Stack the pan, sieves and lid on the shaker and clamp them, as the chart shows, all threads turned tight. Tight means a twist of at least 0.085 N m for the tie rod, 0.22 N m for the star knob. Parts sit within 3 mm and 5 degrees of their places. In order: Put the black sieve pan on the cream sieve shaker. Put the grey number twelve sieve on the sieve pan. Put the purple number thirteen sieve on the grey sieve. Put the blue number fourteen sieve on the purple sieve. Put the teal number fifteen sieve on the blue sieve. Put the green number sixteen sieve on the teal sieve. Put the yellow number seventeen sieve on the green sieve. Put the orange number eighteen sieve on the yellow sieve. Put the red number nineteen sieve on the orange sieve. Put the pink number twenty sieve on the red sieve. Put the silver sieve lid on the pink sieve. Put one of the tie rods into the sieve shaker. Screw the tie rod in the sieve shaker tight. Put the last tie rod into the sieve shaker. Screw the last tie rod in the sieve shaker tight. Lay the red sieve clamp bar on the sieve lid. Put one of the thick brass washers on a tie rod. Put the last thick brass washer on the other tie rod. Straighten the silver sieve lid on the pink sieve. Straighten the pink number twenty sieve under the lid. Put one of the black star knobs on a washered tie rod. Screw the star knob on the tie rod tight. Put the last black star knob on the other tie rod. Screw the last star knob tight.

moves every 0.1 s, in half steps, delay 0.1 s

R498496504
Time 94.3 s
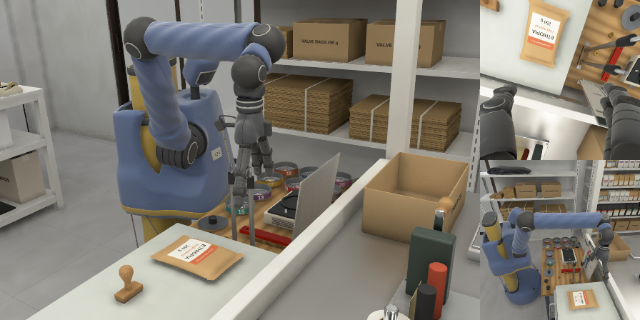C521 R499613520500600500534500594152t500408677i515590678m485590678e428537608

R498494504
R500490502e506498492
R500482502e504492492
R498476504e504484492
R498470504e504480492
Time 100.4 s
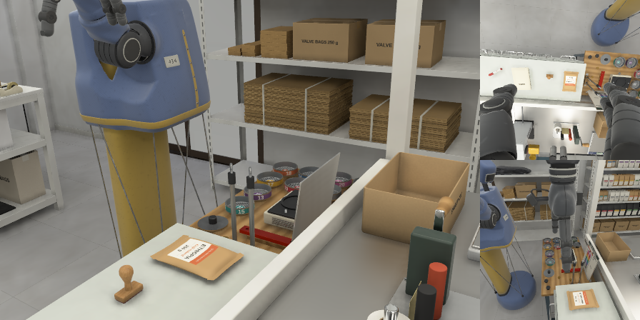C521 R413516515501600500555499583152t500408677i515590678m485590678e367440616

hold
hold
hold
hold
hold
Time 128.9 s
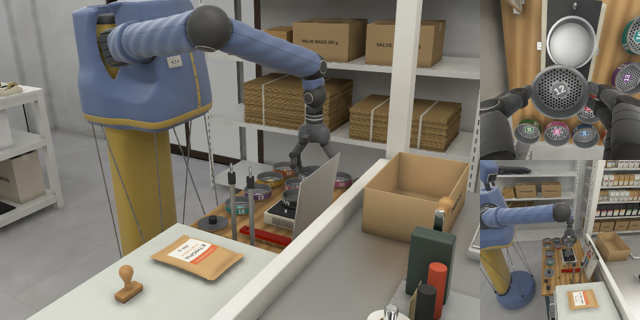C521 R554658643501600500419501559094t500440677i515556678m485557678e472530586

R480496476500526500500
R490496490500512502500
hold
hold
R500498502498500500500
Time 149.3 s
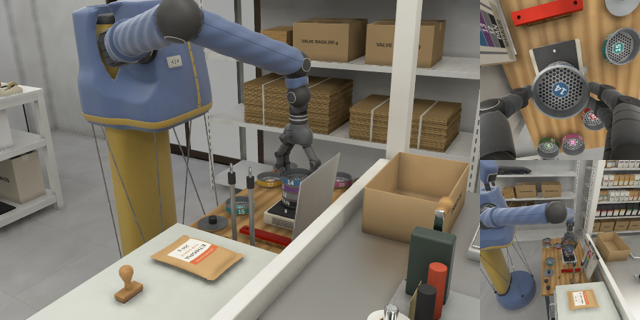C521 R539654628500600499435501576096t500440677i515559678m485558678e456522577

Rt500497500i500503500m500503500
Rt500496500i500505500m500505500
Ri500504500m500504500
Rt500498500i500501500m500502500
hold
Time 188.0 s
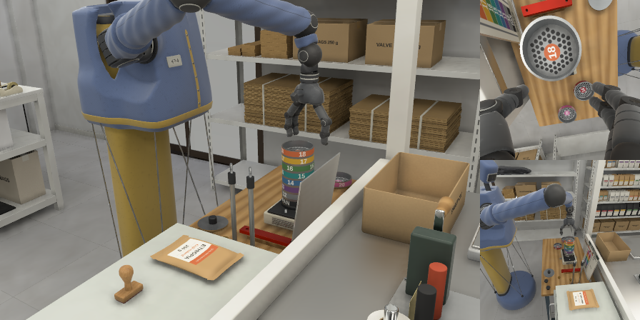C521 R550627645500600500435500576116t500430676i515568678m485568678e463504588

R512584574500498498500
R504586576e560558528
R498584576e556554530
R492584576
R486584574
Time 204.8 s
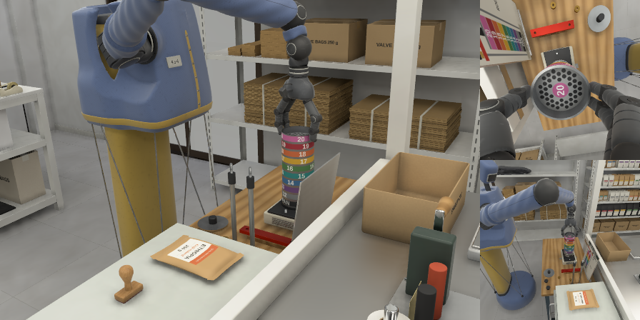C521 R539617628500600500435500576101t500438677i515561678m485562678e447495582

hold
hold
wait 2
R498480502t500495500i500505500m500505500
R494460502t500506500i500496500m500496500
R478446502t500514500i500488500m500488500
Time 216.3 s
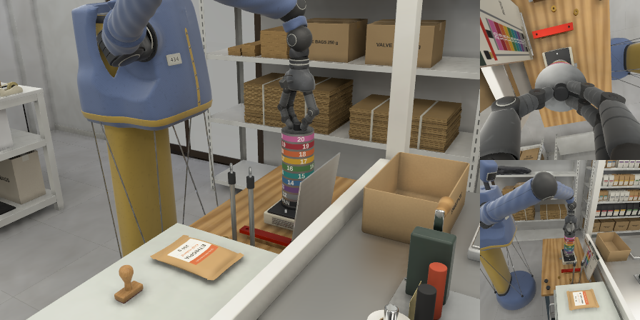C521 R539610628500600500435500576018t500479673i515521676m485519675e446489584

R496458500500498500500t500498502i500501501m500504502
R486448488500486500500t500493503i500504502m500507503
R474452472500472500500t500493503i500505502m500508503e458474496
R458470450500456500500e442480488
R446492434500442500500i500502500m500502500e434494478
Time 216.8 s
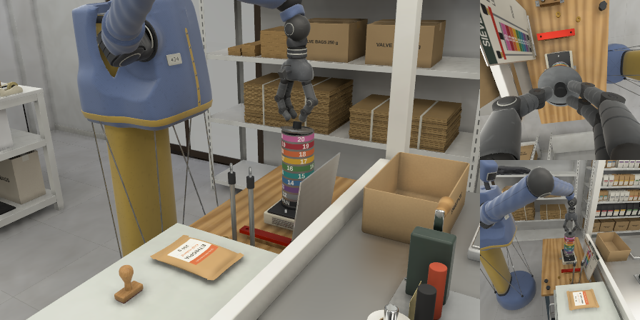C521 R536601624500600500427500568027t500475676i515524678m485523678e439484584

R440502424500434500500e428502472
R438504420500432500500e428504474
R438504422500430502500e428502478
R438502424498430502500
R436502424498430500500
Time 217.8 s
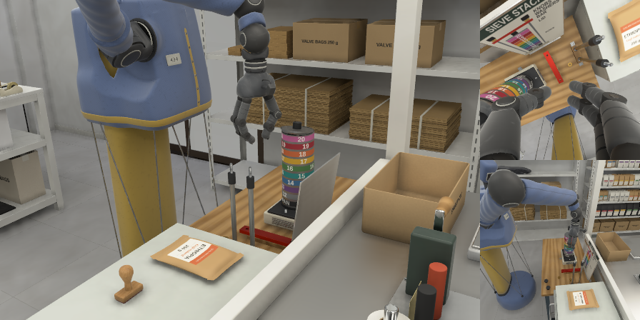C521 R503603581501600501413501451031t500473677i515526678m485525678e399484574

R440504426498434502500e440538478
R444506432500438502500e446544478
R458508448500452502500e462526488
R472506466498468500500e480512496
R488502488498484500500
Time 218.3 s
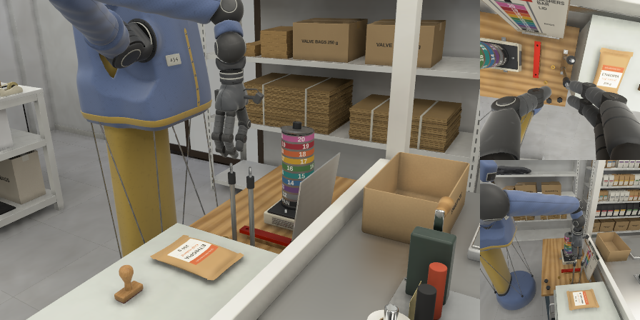C521 R488606561500600501454501411031t500473677i515526678m485525678e383491570

R496498500498494500500
R500496504
hold
R500500504
R500514506
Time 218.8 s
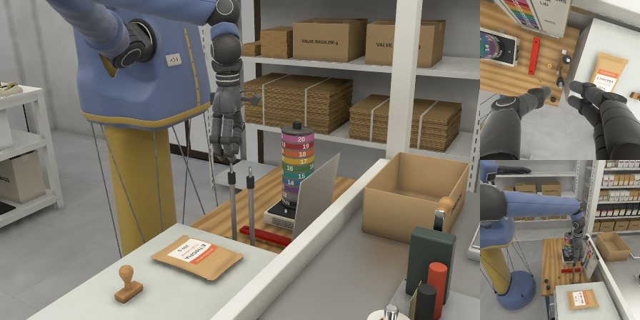C521 R487606559500600500461500408031t500473677i515526678m485525678e381491570

R502532508e508532484
R502550506e508552476
R500560504e510552478
R498550502500500500500e506538484
R498532504
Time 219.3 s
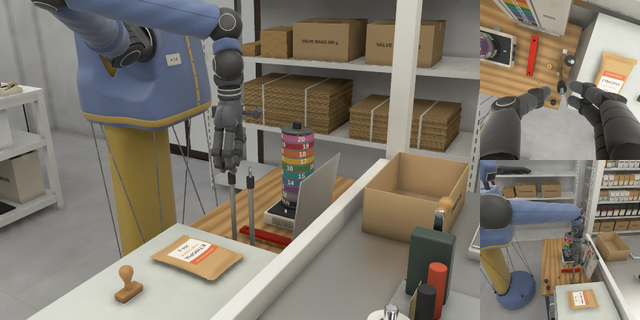C521 R487617560500600500461500408031t500473677i515526678m485525678e383499566

R500512504
R498502504
hold
Rt500505500i500497500m500496500
Ri500496500
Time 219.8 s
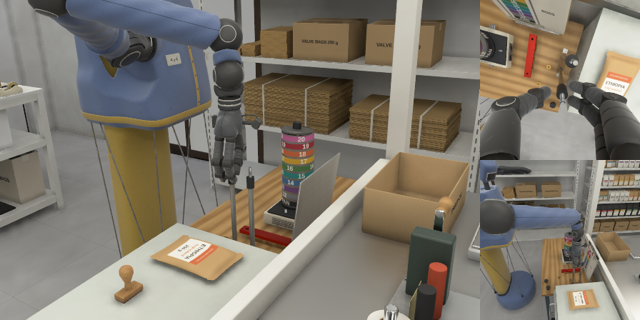C521 R487622560500600500461500408031t500472677i515526678m485525678e383501565

Rt500506500i500496500m500496500
R500496504t500506500i500496500m500495500
Rt500505500i500496500
Rt500506500i500496500m500495500
Rt500505500i500496500m500495500
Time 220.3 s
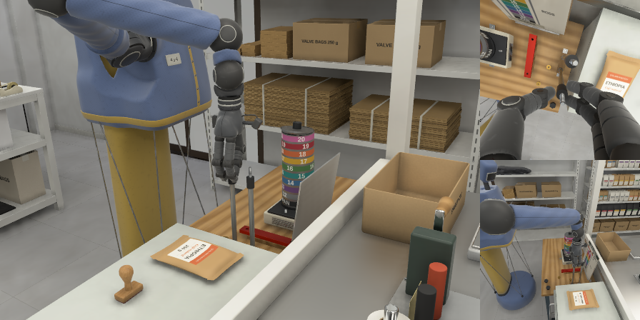C521 R487622560500600500461500408017t500481677i515520678m485519678e383501565

Rt500506500i500496500m500495500
Rt500500499i500496500m500501500
Rt500504498i500499499m500498499
Rt500508496i500496498m500494497
Rt500510496i500495498m500493497
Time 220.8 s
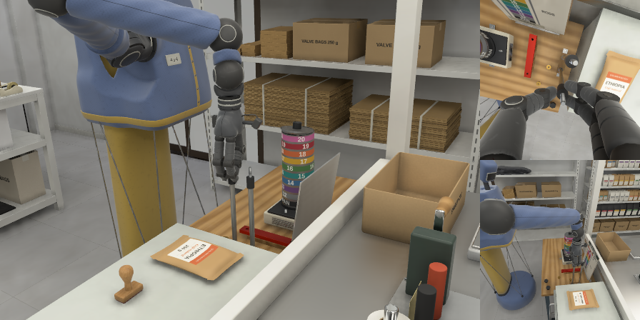C521 R487622560500600500461500408011t500484677i515517678m485517678e383501565

hold
Rt500508497
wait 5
R500494504
hold
hold
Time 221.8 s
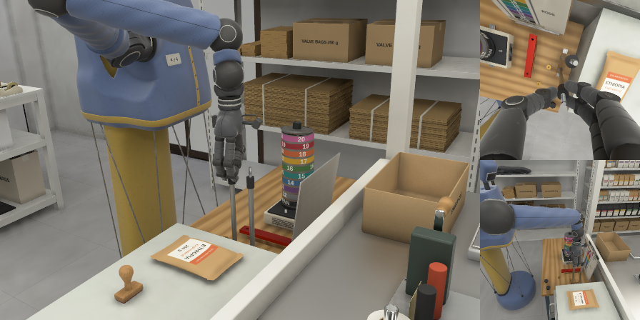C521 R487622560500600500461500408009t500486676i515517678m485516678e383501565

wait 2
R498494502
R498482502
R500468504
R500452504
R500442506
R502448512t500508497i500493498m500493498
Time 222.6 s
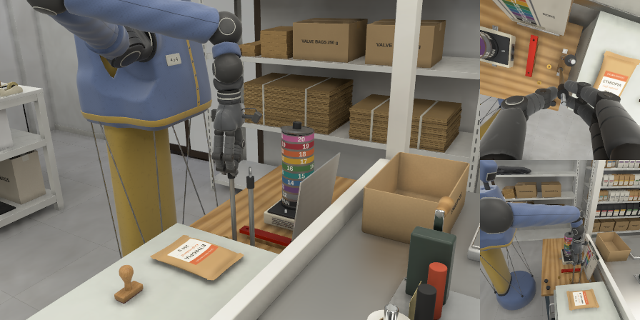C521 R487616560500600500461500408009t500486676i515517678m485516678e382499566

R508464522500496500500t500509496i500492497m500492497e508482508
R514478538500492502500t500511496i500491497m500491497e518482508
R520484558500490502500i500492497e524484506
R528488580500486500500e532484506
R532486596500482500500t500510496e540482508
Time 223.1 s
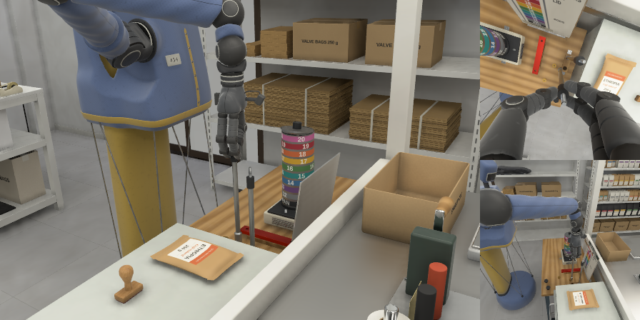C521 R490608568500600500465500406008t500486676i515516678m485516678e385494568

R534486604500480500500e546480510
R536486606502478500500e550480512
R538486604502478500500e554480512
R536486604502480500500e556480514
R536484604502480500500e558478518
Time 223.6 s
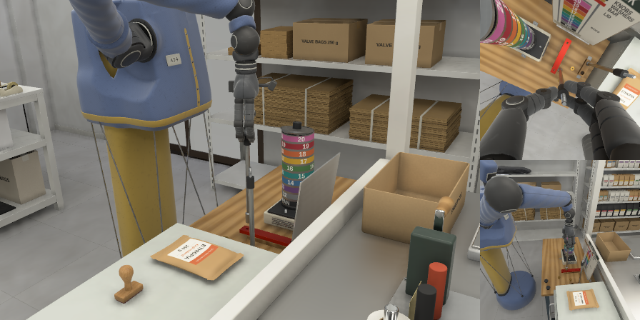C521 R499605594500600499484499401008t500486676i515516678m485516678e398487572

R536486606502480500500e560480520
R538486606502480500500e564480522
R538488604502480498500e566480526
R540490604502480498500
R542492602502480500500
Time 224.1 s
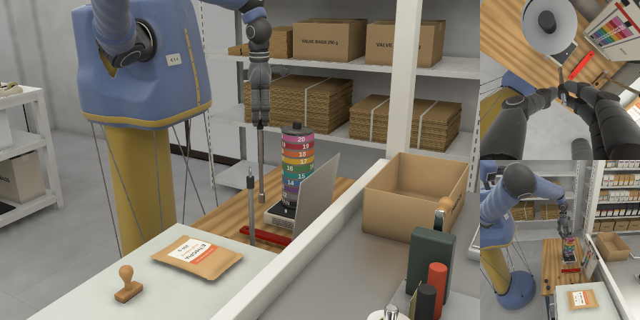C521 R510602622500600499503499400008t500486676i515516678m485516678e417479580

R550494598502480500500
R560498592502478500500e586488542
R570498578500480498500
R574496562500482498500
R566496542502482500500
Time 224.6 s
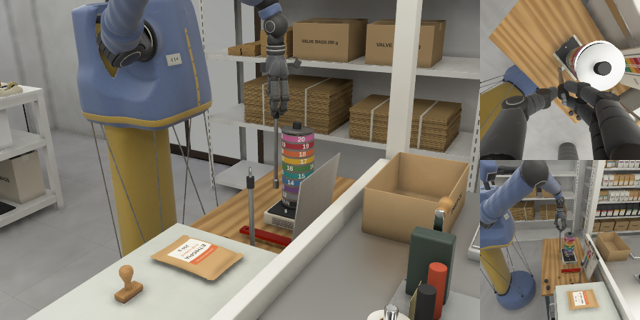C521 R525602647499600499522499402008t500486676i515516678m485516678e441474591

R554498524502484500500
R544498508500486498500
R540498498500488498500
R540498488500488498500e520502512
R540500478500486498500
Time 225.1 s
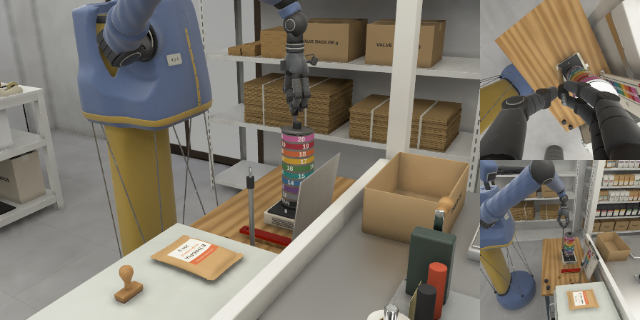C521 R541602652499600500537500407008t500486676i515516678m485516678e455475599

R536498476500490498500
R530498478500496500500
R524498482
R518498486
R510498492
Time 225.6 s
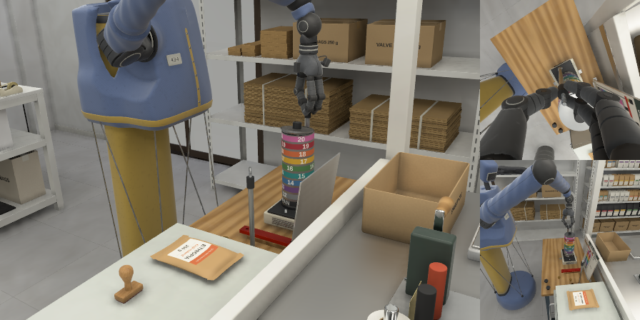C521 R549603646499600500543501409008t500486676i515516678m485516678e458476600

R504496500498500498500
R500496504
hold
hold
hold
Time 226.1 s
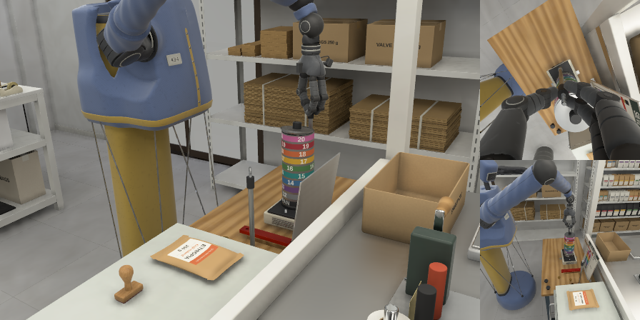C521 R551603645500600500542500409008t500486676i515516678m485516678e458476600

R500498502
hold
R500498504
hold
hold
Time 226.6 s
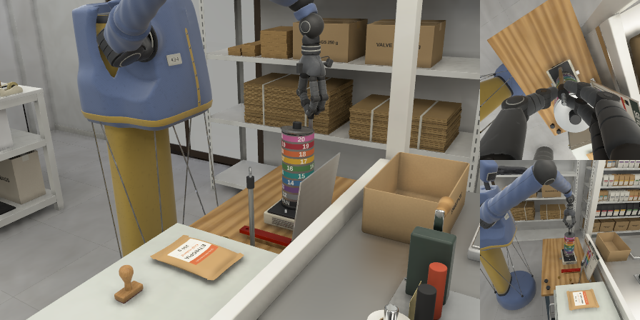C521 R551603644500600500542500409008t500486676i515516678m485516678e458476600

hold
R498498504
hold
R498500504
R498500506
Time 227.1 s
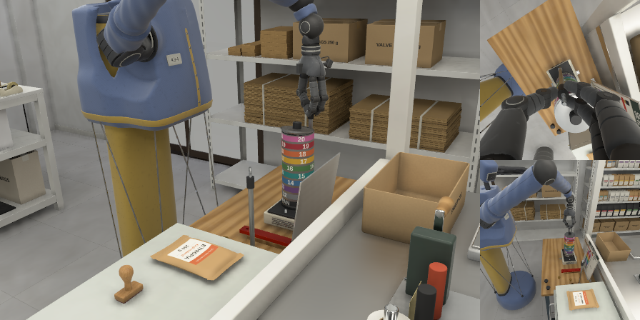C521 R551603645500600500542500409008t500486676i515516678m485516678e458476600

R498502506
R498502506
R498500506
R498498506
R498498504
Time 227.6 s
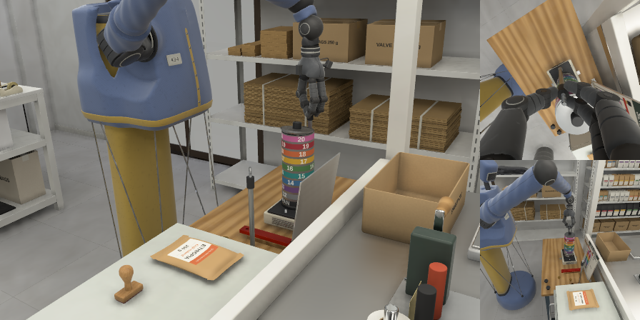C521 R550605645500600500542500409008t500486676i515516678m485516678e459477600

hold
R500498504
hold
hold
hold
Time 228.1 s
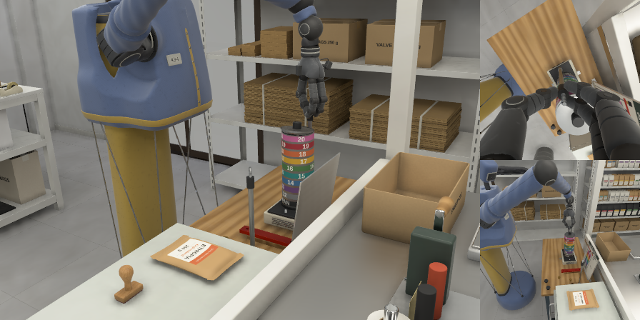C521 R550605645500600500542500409008t500486676i515516678m485516678e459477600

hold
hold
hold
hold
Rt500509496i500491496
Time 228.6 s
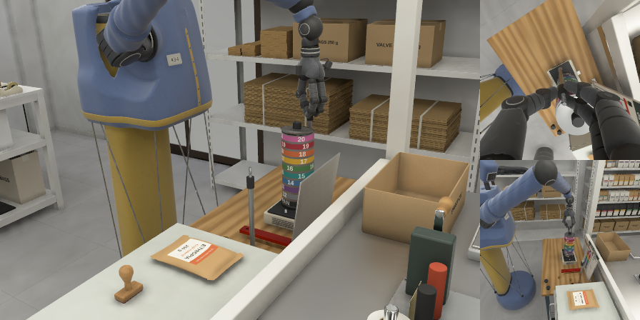C521 R550605645500600500542500409008t500486676i515516678m485516678e459477600

R498498502
R498500502
hold
R500500504
R500500504
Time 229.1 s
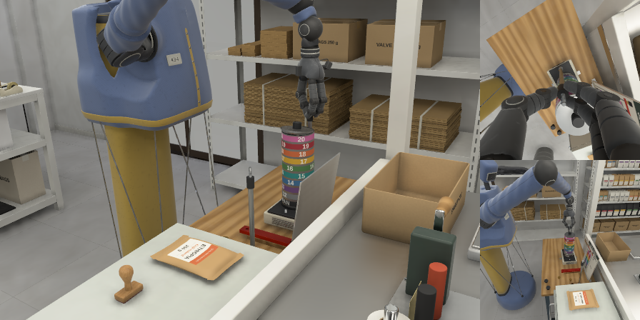C521 R550605645500600500542500409008t500486676i515516677m485516678e459477600

R500500504
R498500504
R498502502
R500502502
R500504504
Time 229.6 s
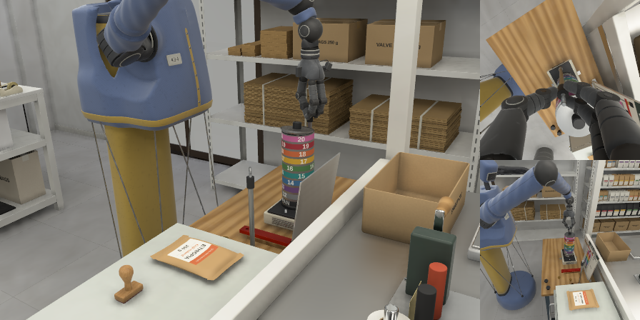C521 R550606645500600500542500409008t500486676i515516677m485516678e459478600

R504504512
R506502518500506500500
R506502514500540500500
R502502508500578500500e508526488
R500502504500594500500e506530484
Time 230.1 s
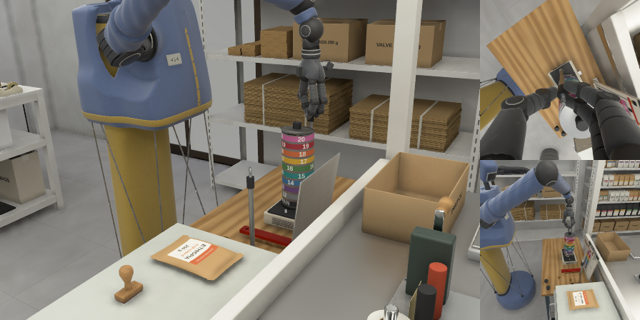C521 R551606647500600500531499405007t500486676i515516677m485516677e461479600

R500502504500598500500
R502502504500598500500
R502502502500598500500i500493497e506532482
R502502500498600500500
R500502502498598500500
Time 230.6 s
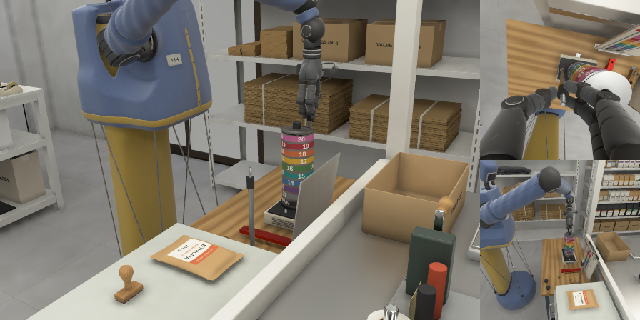C521 R552606647500600500445500417007t500486676i515515677m485516677e462486596

R500502502500598500500e502532482
R500502502500598498500
R498502502498598498500
R498498502498598500500e504526488
R498496502500598500500
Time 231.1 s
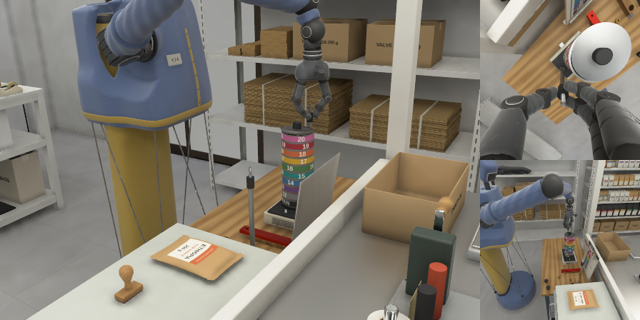C521 R552607647500600500400500494008t500486676i515516676m485516677e462493592

R498496502500596500500
R498498500498570500500e504516494
R500496502498532500500
hold
hold
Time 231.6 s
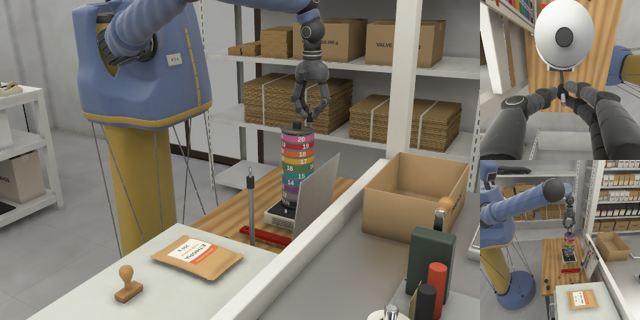C521 R552607646500600500419500559008t500486676i515516676m485516678e463497590

R498498502
R494498496e494498498
R492500492e488488498
R492502494e490484502
R494504496500508500500e494488502
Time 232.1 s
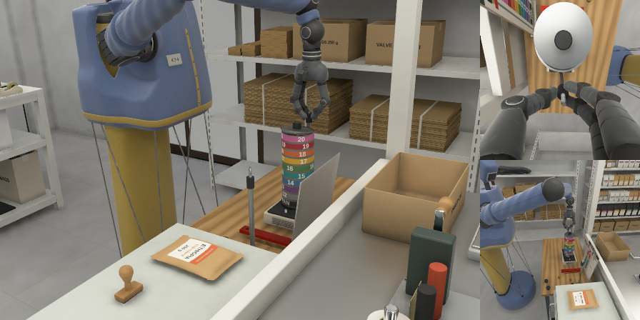C521 R551608645500600500419500559008t500486676i515516677m485516678e461496590

R496502500500542500500e498504496
R498498502500578500500t500511496i500494499
R496500504500594500500
R496500504500598500500e502526488
R496500504498600500500
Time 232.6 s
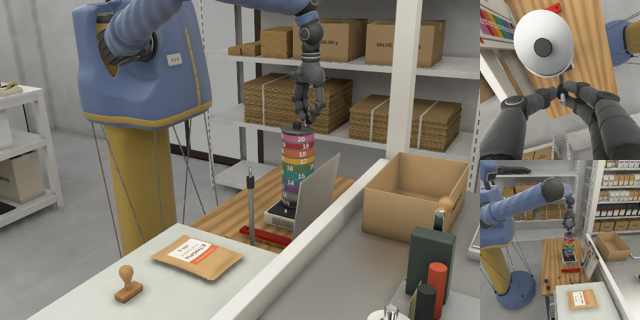C521 R550608644500600500455500589008t500485676i515515677m485515677e460497588

R496500506498600500500
R498500506500596500500e502528488
R498500506500592500500e500502500
R498500506500590500500e498486506
R500500508498590500500
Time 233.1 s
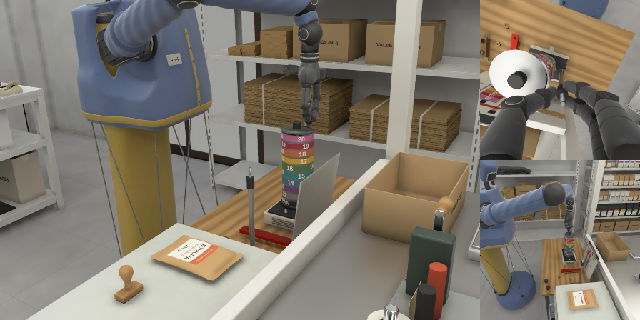C521 R549608644500600500550500586007t500485677i515515677m485515677e460499587

R500500506498592500500e502518492
R500500506500592498500
R500500506500590498500e498502498
R500500506500588500500e500484508
R502500506498590500500
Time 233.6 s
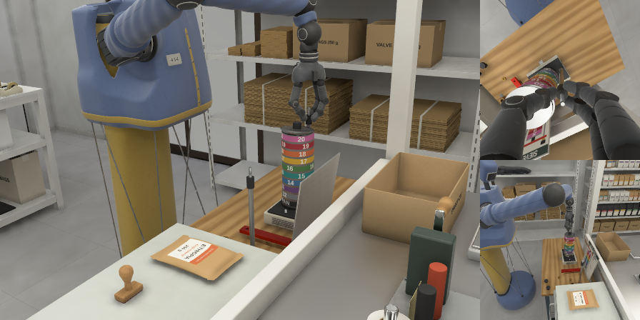C521 R549608644500600500596500527007t500485677i515515677m485515677e460501587

R502500506498594500500e504518494
R502498506500586498500
R502494504500558498500e498502498
R502492502500528500500e498486506
R502492504498510500500
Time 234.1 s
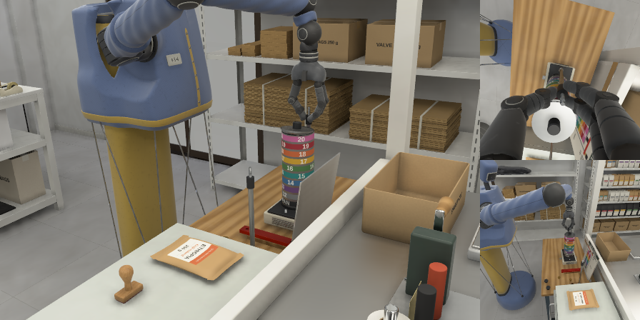C521 R549608645500600500589500454008t500485677i515515677m485515677e461501587

hold
R502492502
hold
Rt500508497i500497498m500495498
R502496502t500502500i500499500m500499500e498492502
R502498502t500499500i500501500m500501500e498486504
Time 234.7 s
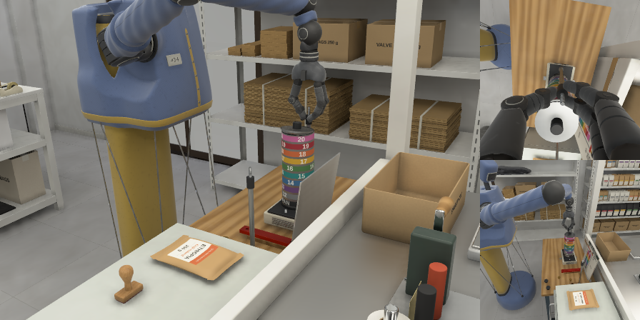C521 R549608645500600500587500451008t500485677i515515677m485515678e461499588

Rt500498500i500503500m500503500e498492502
Rt500497499i500504500m500504500
Rt500494499i500506500m500506500
R500496502500490500500t500492499i500507500m500508500e498492502
R498496502500456500500i500504501m500505500e496476510
